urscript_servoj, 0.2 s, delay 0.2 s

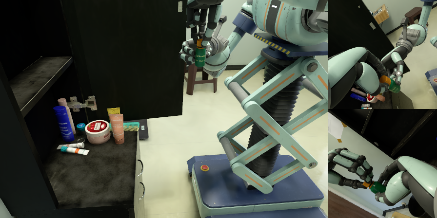R joints 28 3 -56 121 0 -45 114, 418 216 363, 1 100 0, 100 0 0, 20, tips 15 30 124, 23 65 125, 6 65 125, -10 40 63. L joints 117 74 -98 119 127 -64 -33, 420 228 406, 4 -12 -99, -25 96 -12, 14, tips 15 -32 124, 23 -60 126, 6 -60 125, -10 -43 56. Torso joints 278. Camera 557 781 540, -6 -85 -52, -100 7 0
servoj([0.4956, 0.0570, -0.9824, 2.1140, 0.0055, -0.7819, 1.9889]) # right
rq_move(202) # right
set_thumb([0.015, 0.030, 0.124]) # right
set_index([0.023, 0.065, 0.125]) # right
set_middle([0.006, 0.065, 0.125]) # right
set_ring([-0.010, 0.040, 0.063]) # right
servoj([2.0442, 1.3001, -1.7071, 2.0743, 2.2207, -1.1137, -0.5800]) # left
rq_move(219) # left
set_thumb([0.015, -0.032, 0.124]) # left
set_index([0.023, -0.060, 0.126]) # left
set_middle([0.006, -0.060, 0.125]) # left
set_ring([-0.010, -0.043, 0.056]) # left
set_torso([0.278])

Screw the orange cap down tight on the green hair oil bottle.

servoj([0.4963, 0.0577, -0.9819, 2.1117, 0.0076, -0.7799, 1.9886]) # right
rq_move(242) # right
set_thumb([0.018, 0.059, 0.112]) # right
set_index([0.021, 0.051, 0.121]) # right
set_middle([0.005, 0.050, 0.119]) # right
set_ring([-0.010, 0.040, 0.059]) # right
rq_move(255) # left
set_thumb([0.017, -0.048, 0.119]) # left
set_index([0.022, -0.049, 0.122]) # left
set_middle([0.006, -0.054, 0.122]) # left
set_ring([-0.010, -0.042, 0.056]) # left
